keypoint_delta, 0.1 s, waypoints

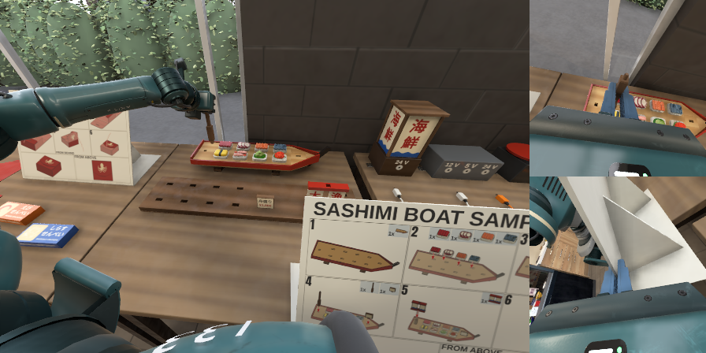R 446 311 81, -88 44 -18, 8 51 86, 3. L -189 238 627, 9 56 82, 99 0 -11, 9. Base. Head 20 40. Camera 1218, 0 64 77, 100 0 0

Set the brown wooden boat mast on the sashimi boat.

R500498500500505502500500495 L498500501489501502504501500 B500500500 E496499
